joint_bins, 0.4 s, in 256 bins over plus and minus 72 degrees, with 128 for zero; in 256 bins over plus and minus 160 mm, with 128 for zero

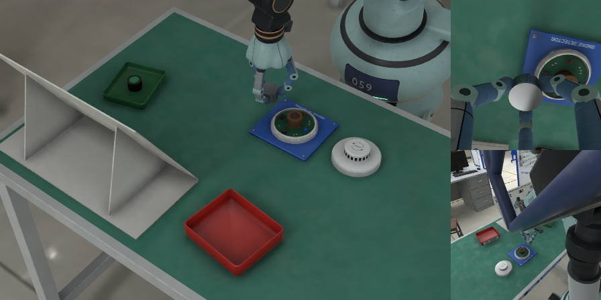R joints 18 6 117 5 46 -85, 364 -119 83, 0 1 -100, 45 89 1, 35, tips 0 -25 146, 22 13 146, -22 13 146. Torso joints 155. Base. Camera 1457 449 1172, -59 -37 -72, -51 86 -3

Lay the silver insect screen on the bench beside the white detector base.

138 135 127 131 122 116 36 128 128 128 128 128 128 128 128 128 128 128 128 128
